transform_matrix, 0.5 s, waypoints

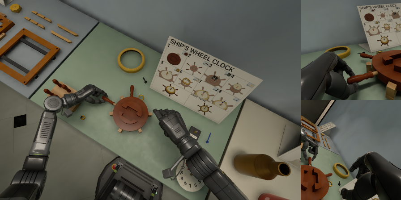R 424 72 204, 28 50 -82, 39 72 57, 29, tips 15 16 124, 15 77 126, 6 44 74, -10 40 66, -22 39 60. L 415 364 39, 31 -58 -75, -92 1 -38, 7, tips 16 -30 124, 16 -59 125, 7 -45 63, -10 -43 56, -22 -42 51. Base. Camera 285 68 788, 30 11 -95, 49 -87 6
right matrix: -0.880 0.386 0.275 0.424 0.474 0.722 0.504 0.072 -0.004 0.574 -0.819 0.204; gripper: 0.029; thumb: 0.015 0.016 0.124; index: 0.015 0.077 0.126; middle: 0.006 0.044 0.074; ring: -0.010 0.040 0.066; little: -0.022 0.039 0.060
left matrix: -0.227 -0.923 0.310 0.415 -0.815 0.006 -0.579 0.364 0.533 -0.384 -0.754 0.039; gripper: 0.007; thumb: 0.016 -0.030 0.124; index: 0.016 -0.059 0.125; middle: 0.007 -0.045 0.063; ring: -0.010 -0.043 0.056; little: -0.022 -0.042 0.051
base: 0.000 0.000 0.000

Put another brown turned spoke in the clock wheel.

right matrix: -0.880 0.386 0.276 0.424 0.474 0.722 0.504 0.072 -0.004 0.575 -0.818 0.204; thumb: 0.015 0.016 0.125; middle: 0.006 0.043 0.074; little: -0.021 0.039 0.060
left matrix: -0.227 -0.923 0.311 0.415 -0.815 0.005 -0.579 0.358 0.533 -0.385 -0.754 0.039; gripper: 0.000; thumb: 0.019 -0.042 0.121; index: 0.017 -0.048 0.123; little: -0.021 -0.041 0.052
